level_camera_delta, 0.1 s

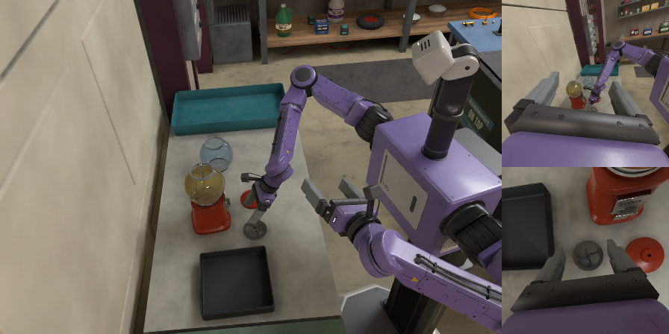R -69 1114 948, -50 86 -10, -20 0 98, 77. L 127 663 629, -39 7 92, 86 38 33, 94. Base. Camera 1222, -4 69 73, 100 6 0

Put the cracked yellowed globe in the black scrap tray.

R485438506500503500517 L500500500 B500500500
